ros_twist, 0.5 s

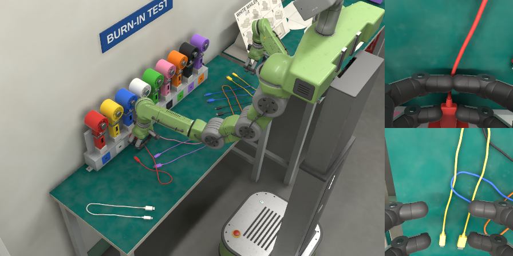R 430 -344 110, 0 0 -100, 1 100 0, 37, tips 18 -27 130, 18 26 130, -18 26 130, -18 -27 130. L 603 317 18, 18 -2 -98, 0 100 -2, 0, tips 19 10 126, 18 -3 125, -18 -14 129, -18 14 130. Base. Camera -351 1248 1531, 40 -55 -73, -79 -61 3

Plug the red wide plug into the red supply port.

right_twist: {linear: {x: -0.001, y: 0.000, z: 0.000}, angular: {x: 0.00, y: 0.00, z: 0.00}}
right_gripper: {position: 0.038}
right_thumb: {thumb_x: 0.000, thumb_y: 0.000, thumb_z: 0.000}
right_index: {index_x: 0.000, index_y: 0.000, index_z: 0.000}
right_middle: {middle_x: 0.000, middle_y: 0.000, middle_z: 0.000}
right_ring: {ring_x: 0.000, ring_y: 0.000, ring_z: 0.000}
left_twist: {linear: {x: 0.008, y: 0.000, z: 0.015}, angular: {x: 0.00, y: 0.00, z: 0.00}}
left_gripper: {position: 0.000}
left_thumb: {thumb_x: 0.000, thumb_y: -0.027, thumb_z: -0.021}
left_index: {index_x: 0.000, index_y: 0.037, index_z: -0.034}
left_middle: {middle_x: 0.000, middle_y: 0.037, middle_z: -0.034}
left_ring: {ring_x: 0.000, ring_y: -0.036, ring_z: -0.033}
cmd_vel: {linear: {x: 0.000, y: 0.000}, angular: {z: 0.000}}
